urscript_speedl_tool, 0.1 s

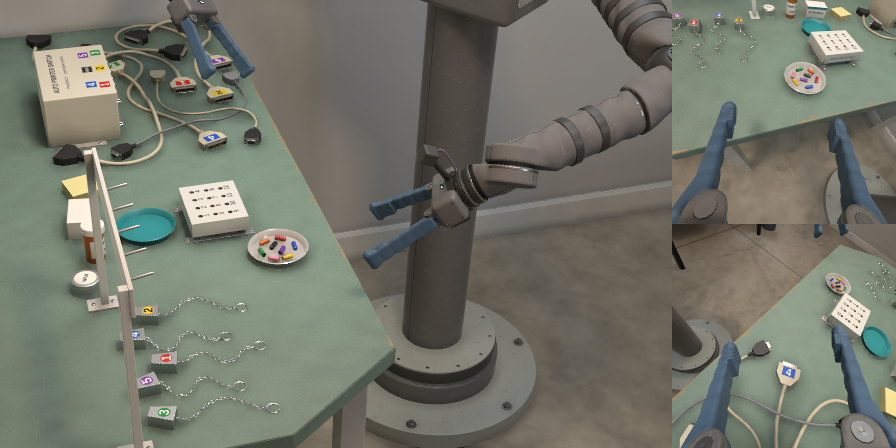R -181 981 1941, 51 62 -59, -46 -37 -80, 124. L 94 1041 1491, -81 59 8, 10 0 100, 124. Camera 1128, 2 57 82, 100 -3 0

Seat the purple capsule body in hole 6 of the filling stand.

speedl(in_tool([0.000, 0.000, 0.000, 0.00, 0.00, 0.00]), a=5) # right
rq_move(0) # right
speedl(in_tool([0.149, 0.044, 0.201, -0.26, -0.06, 0.20]), a=5) # left
rq_move(0) # left
